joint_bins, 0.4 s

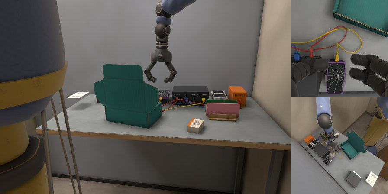R joints 72 95 -92 116 -68 -5 51, 457 -659 150, 4 6 -100, 52 85 8, 40, tips 0 -32 159, 15 30 160, -15 31 160. Torso joints 842. Base. Camera -478 -249 400, 90 -31 -31, -34 -94 -5

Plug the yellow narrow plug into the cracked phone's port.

134 129 144 143 98 125 146 67 128 128 128 128 128 128 128 128 128 128 128 128 128
